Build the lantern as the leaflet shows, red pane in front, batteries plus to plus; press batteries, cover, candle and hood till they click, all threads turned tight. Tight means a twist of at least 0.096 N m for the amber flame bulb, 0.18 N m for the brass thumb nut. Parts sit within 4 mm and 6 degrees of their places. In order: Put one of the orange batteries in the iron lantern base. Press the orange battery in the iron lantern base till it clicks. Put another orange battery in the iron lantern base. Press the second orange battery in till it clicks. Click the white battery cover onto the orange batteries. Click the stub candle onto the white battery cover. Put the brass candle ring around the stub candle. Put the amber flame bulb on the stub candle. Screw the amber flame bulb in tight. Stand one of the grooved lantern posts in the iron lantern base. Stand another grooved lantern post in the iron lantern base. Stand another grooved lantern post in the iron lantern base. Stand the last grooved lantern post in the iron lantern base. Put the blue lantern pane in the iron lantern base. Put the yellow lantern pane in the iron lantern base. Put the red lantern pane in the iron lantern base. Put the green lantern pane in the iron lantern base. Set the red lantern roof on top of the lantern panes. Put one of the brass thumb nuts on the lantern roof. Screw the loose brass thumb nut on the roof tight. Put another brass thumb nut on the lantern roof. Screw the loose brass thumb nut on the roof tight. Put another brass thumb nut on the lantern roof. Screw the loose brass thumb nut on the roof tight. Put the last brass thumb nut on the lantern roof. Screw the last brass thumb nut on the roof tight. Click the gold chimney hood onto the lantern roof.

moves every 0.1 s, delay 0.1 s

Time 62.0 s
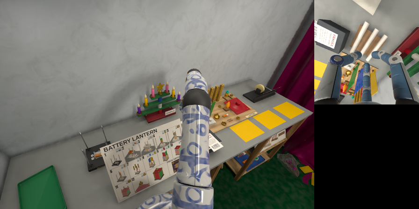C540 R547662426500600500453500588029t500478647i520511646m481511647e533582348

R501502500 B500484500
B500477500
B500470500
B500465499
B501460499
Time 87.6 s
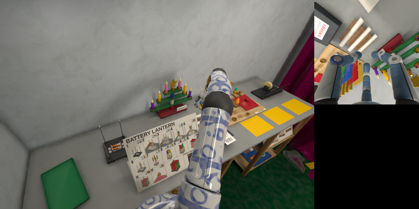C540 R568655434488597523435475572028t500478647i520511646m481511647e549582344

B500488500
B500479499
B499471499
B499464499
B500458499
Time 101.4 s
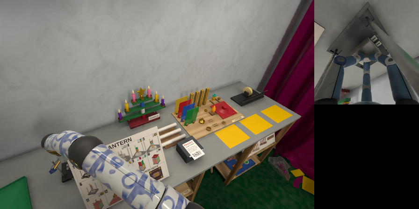C540 R382698364493597523431478569012t500486645i512507645m488507646e449600314

R500502501t500522487i473484480m529483478
R500501500t500508497i490494495m511494495
Rt500499500i500501500m499501500
Rt500499500i501501500m499501500
Rt500498499i501501499m498501499
Ri501501500
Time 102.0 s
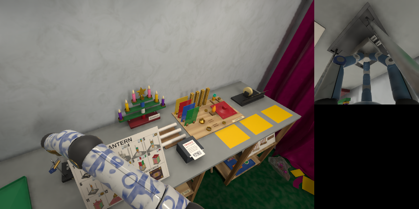C540 R383697364493597523431479569016t500483646i514508646m486508647e450599314

Rt500499500i501501500m499501500
Rt500499500
R500499500
R500488501
R500474501t500497500i503501500m496502500
R500459500t500494501i506503501m493504500
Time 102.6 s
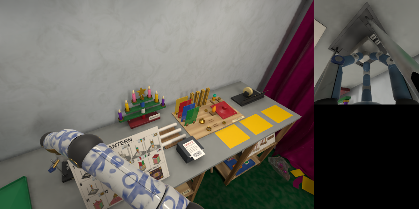C540 R383694364493597523431479569019t500482645i515509646m485509646e450598314

R501450500t500494501i506503501
R502446501i505503501
R505448504
R515455512
R526464520499501500500
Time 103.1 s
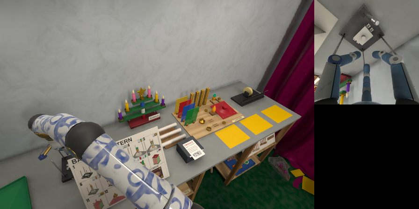C540 R384667366493597523431478569033t500475646i521512647m478513646e455583312

R536478527t500499500
R541492531499501500500
R544499532499501500500
R544500533
R544500533499501500500
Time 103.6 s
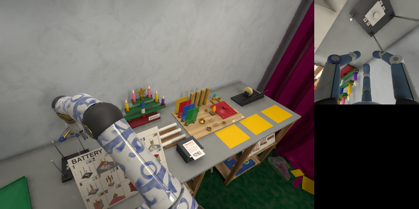C540 R407658383492597522432479570034t500475646i522513647m478513646e470570319

R544501533
R544501533499501501500
R544501533
R544501533499500500500
R543500533499501500500
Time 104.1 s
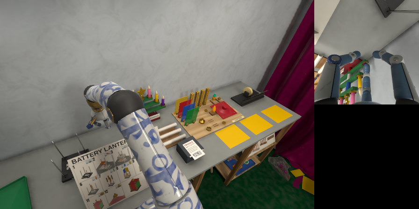C540 R428658399491598520433479571034t500475646i522513647m478513646e480568326

R544501533
R544501533499501501500
R544501533
R542501532
R532501524
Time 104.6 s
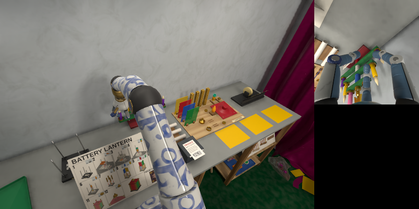C540 R451658417491598519434480573034t500475646i522513647m478513646e492570336

R521500516500500500500
R511501508
hold
hold
hold
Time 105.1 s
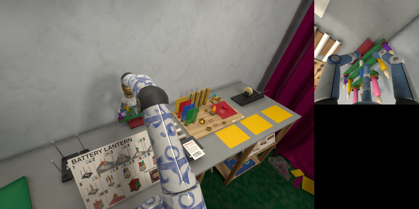C540 R459658423491598519434480573034t500475646i522513647m478513646e497574340

B500499500
B500496500
B500491500
B500486500
B500482500
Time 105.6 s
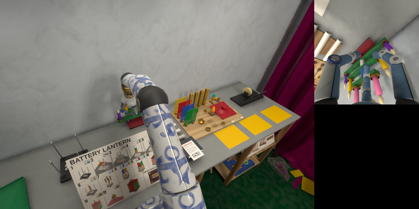C540 R459658423491598519434480573034t500475646i522513647m478513646e496574340

B500477500
B500473500
B501469501
B501464501
B500460500
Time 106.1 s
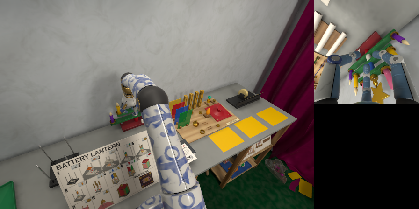C540 R459658423491598519434480573034t500475646i522513647m478513646e496574339

B500457500
B501454500
B501450501
B500447501
B500444500
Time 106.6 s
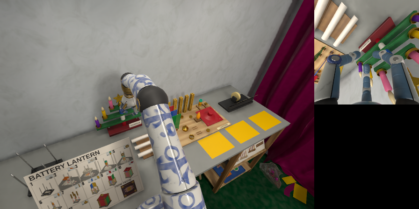C540 R459658423491598519434480573034t500475646i522513647m478513646e495574339

B501442500
B501440501
B500439501
B500437500
B501436500
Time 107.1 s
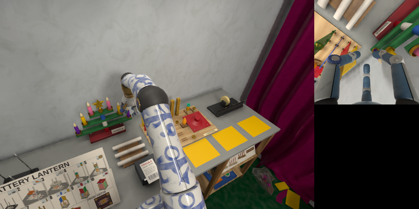C540 R459658423491598519434480573034t500475646i522513647m478513646e494574339

B501435500
B501435501
B501435501
B500436500
B500436500
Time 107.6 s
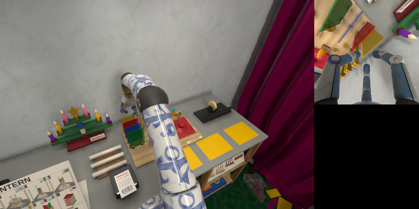C540 R459658423491598519434480573034t500475646i522513647m478513646e494574339

B501437501
B501438501
B501440500
B500442500
B500445501
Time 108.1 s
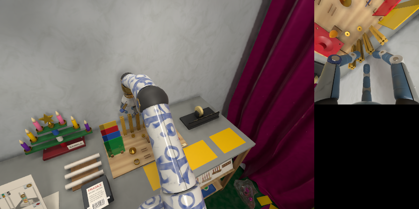C540 R459658423491598519434480573034t500475646i522513647m478513646e494574339

B501448501
B501451500
B500454500
B500457500
B500460500
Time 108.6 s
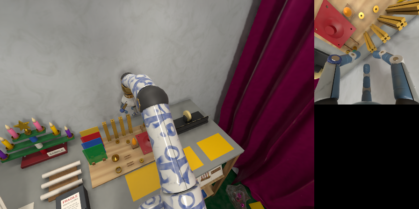C540 R459658423491598519434480573034t500475646i522513647m478513646e495574339

B501465500
B501469501
B500473501
B500478500
B500483500
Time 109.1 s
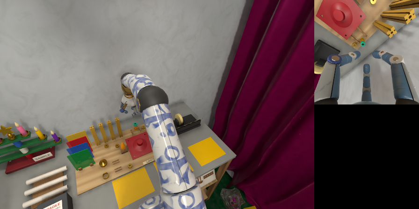C540 R459658423491598519434480573034t500475646i522513647m478513646e496574340

B500487500
B500491500
hold
hold
hold
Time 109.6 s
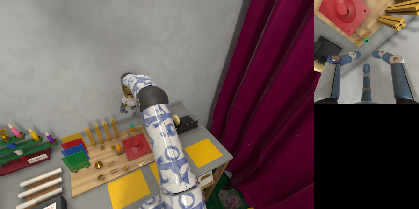C540 R459658423491598519434480573034t500475646i522513647m478513646e497574340

hold
hold
hold
R499511503
R497523506
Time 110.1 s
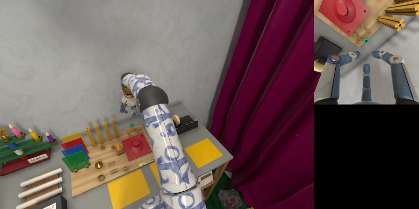C540 R459660424491598519434480573034t500475646i522513647m478513646e497575341

R495534509500501500500
R494540510
R494543511
R494542511
R496533507
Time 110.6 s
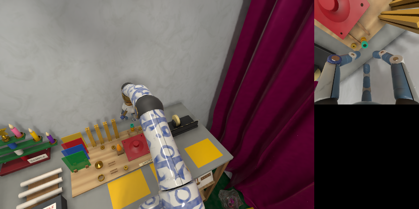C540 R456678428491598518435480573034t500474646i522513647m478513646e494587346

R499523503
R500511501
R500505500500501500500
R500501500
hold
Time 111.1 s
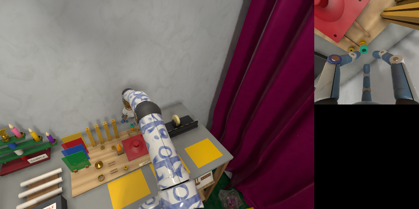C540 R456686430491598518436480574034t500474646i522513647m478513646e492595349

hold
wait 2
R501513500501500501500
R501524499
R501528499501499501500
R501525499
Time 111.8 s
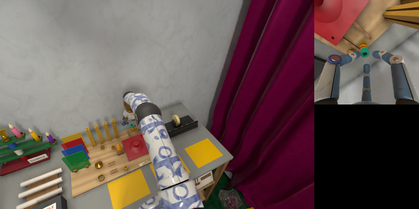C540 R456692429490598519436479574034t500474646i522513647m478513646e492597349

R501517500
R500510500
R500505500
hold
hold
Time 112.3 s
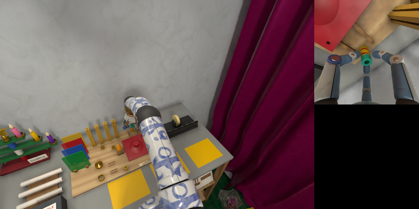C540 R456698430490597520435478573034t500474646i522513647m478513646e492602350

Rt500502500i498499500m502499500
Rt500504500i496497500m504498500
hold
Rt500504500i496497500m504498500
Rt500504501i495498500m504497500
Ri495498500m504497500
Rt500499500i499500500m504497500
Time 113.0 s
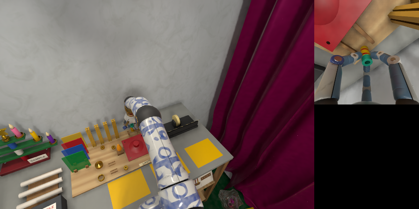C540 R456698430490597520435478573024t500480646i517510647m483510647e492602350

Rt500503498i496497498m503498498
Rt500506497i492495496m507496496
Rt500509497i490494495m509495495
Rt500506498i492496496m507497497
Rt500506498m507496497
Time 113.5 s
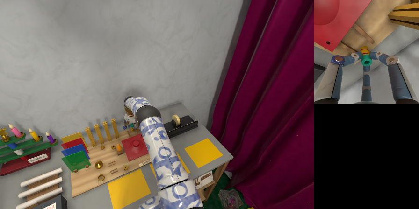C540 R456698430490597520435478573021t500481646i515509647m484509646e492602350

Ri492495496
Rt500506497
hold
R500499499t500509496i490493494m510494495
R502489495t500514494i483489490m516490491
R504478489t500518491i479487486m521488487
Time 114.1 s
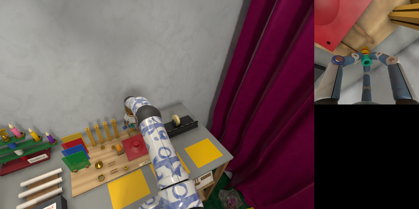C540 R456698429490598520435478573020t500481646i515508646m485509646e492601350

R503470476t500519490i478487485m522487486
R498468466500499500500t500520489i477486484m523487485
R485467463499498500500i476486484m523486485
R474469465499497499500t500520489
R466470467499496499500
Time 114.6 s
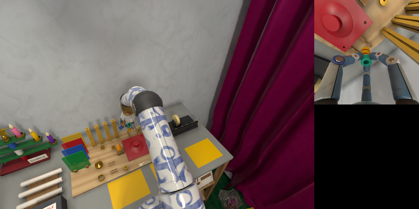C540 R453681415489597520434478572018t500482646i514508646m486509645e493579342

R464471467499496500500
R464471468499496500500
R464471469499496499500
R464471469499496499500
R464472468499496500500
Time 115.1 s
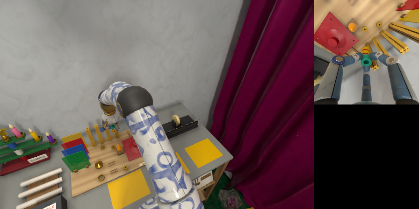C540 R434665397489597519429479567018t500482646i514508646m486508645e486567329

R464472468499496500500
R464473469499497500500
R461477470500496500500i477485484
R458483471500496500500
R454491472499495500500
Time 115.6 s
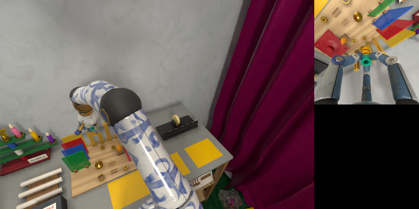C540 R414651380487598518424479561018t500482646i514508646m486508645e479561319

R451497474499495500500
R450502475500495500500
R452504477500495500500
R463505482500497500500
R475504488500498500500
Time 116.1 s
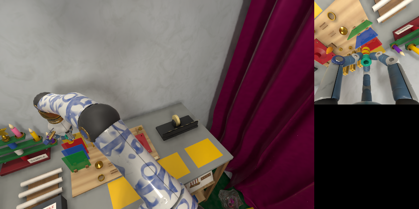C540 R389650367487598515419480555018t500482646i514508646m486508645e466570315

R488502494
hold
Rm522485485
hold
hold
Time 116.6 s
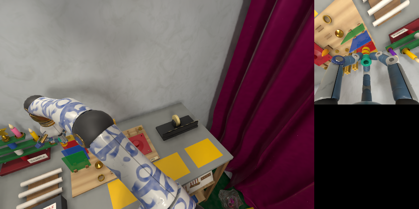C540 R385650364487598515418480554018t500482646i514508646m486508645e462574314

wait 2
B500503500
Rt500521489i478484485 B500506500
B500509500
B500512500
B500516500
